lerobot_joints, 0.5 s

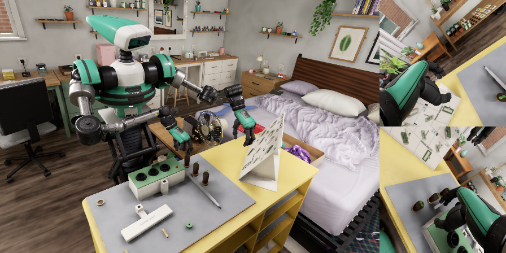R joints 67 17 -86 111 33 -78 64, 386 112 947, 0 -1 -100, 87 49 0, 44, tips 15 17 124, 24 76 126, 7 77 125, -10 40 66, -22 39 60. L joints 56 42 -33 90 45 -83 24, 604 275 1074, 0 0 -100, -100 1 0, 49, tips 15 -15 124, 24 -78 125, 6 -79 125, -10 -40 66, -21 -39 60. Torso joints 327. Base. Camera 1116 -424 1583, -69 54 -48, 59 80 6
{"right_j1.pos": 67.5, "right_j2.pos": 17.2, "right_j3.pos": -86.2, "right_j4.pos": 110.8, "right_j5.pos": 32.9, "right_j6.pos": -78.2, "right_j7.pos": 64.1, "right_grip.pos": 46, "right_thumb_x.pos": 15.2, "right_thumb_y.pos": 17.4, "right_thumb_z.pos": 124.0, "right_index_x.pos": 23.7, "right_index_y.pos": 75.9, "right_index_z.pos": 125.8, "right_middle_x.pos": 6.6, "right_middle_y.pos": 76.6, "right_middle_z.pos": 124.9, "right_ring_x.pos": -9.8, "right_ring_y.pos": 40.3, "right_ring_z.pos": 66.2, "right_little_x.pos": -21.6, "right_little_y.pos": 38.8, "right_little_z.pos": 60.0, "left_j1.pos": 56.4, "left_j2.pos": 42.0, "left_j3.pos": -33.3, "left_j4.pos": 89.8, "left_j5.pos": 44.7, "left_j6.pos": -83.3, "left_j7.pos": 23.7, "left_grip.pos": 51, "left_thumb_x.pos": 14.8, "left_thumb_y.pos": -15.0, "left_thumb_z.pos": 124.2, "left_index_x.pos": 23.8, "left_index_y.pos": -78.4, "left_index_z.pos": 125.5, "left_middle_x.pos": 6.3, "left_middle_y.pos": -78.7, "left_middle_z.pos": 125.4, "left_ring_x.pos": -9.7, "left_ring_y.pos": -39.9, "left_ring_z.pos": 66.2, "left_little_x.pos": -21.5, "left_little_y.pos": -39.2, "left_little_z.pos": 59.6, "t1.pos": 326.8, "forward.pos": 0.0, "left.pos": 0.0, "turn_left.pos": 0.0}

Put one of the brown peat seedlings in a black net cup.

{"right_j1.pos": 64.3, "right_j2.pos": 8.0, "right_j3.pos": -90.5, "right_j4.pos": 102.9, "right_j5.pos": 26.9, "right_j6.pos": -77.1, "right_j7.pos": 68.2, "right_grip.pos": 46, "right_thumb_x.pos": 15.4, "right_thumb_y.pos": 17.3, "right_thumb_z.pos": 124.0, "right_index_x.pos": 23.7, "right_index_y.pos": 75.8, "right_index_z.pos": 125.8, "right_middle_x.pos": 6.6, "right_middle_y.pos": 76.8, "right_middle_z.pos": 124.9, "right_ring_x.pos": -9.9, "right_ring_y.pos": 39.7, "right_ring_z.pos": 66.0, "right_little_x.pos": -21.4, "right_little_y.pos": 38.8, "right_little_z.pos": 60.1, "left_j1.pos": 56.6, "left_j2.pos": 41.9, "left_j3.pos": -33.6, "left_j4.pos": 89.6, "left_j5.pos": 44.5, "left_j6.pos": -83.6, "left_j7.pos": 23.6, "left_grip.pos": 51, "left_thumb_x.pos": 14.9, "left_thumb_y.pos": -14.5, "left_thumb_z.pos": 124.2, "left_index_x.pos": 23.8, "left_index_y.pos": -78.4, "left_index_z.pos": 125.4, "left_middle_x.pos": 6.4, "left_middle_y.pos": -78.6, "left_middle_z.pos": 125.4, "left_ring_x.pos": -9.7, "left_ring_y.pos": -39.9, "left_ring_z.pos": 66.2, "left_little_x.pos": -21.4, "left_little_y.pos": -39.0, "left_little_z.pos": 58.9, "t1.pos": 328.1, "forward.pos": 0.0, "left.pos": 0.1, "turn_left.pos": 0.0}
